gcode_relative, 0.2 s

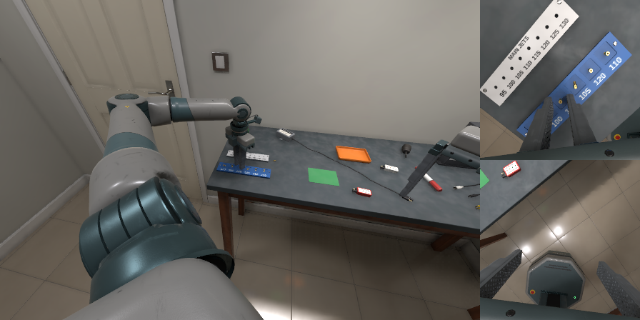R 575 40 251, 0 0 -100, 0 -100 0, 128. L 443 606 30, 0 0 -100, 11 -99 0, 24. Camera 101 75 582, 42 64 -64, 84 -54 0

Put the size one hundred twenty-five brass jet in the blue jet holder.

T2 G91 G1 X-5.5 Y10.9 Z39.5 A0.0 B0.0 C0.0 S63.9
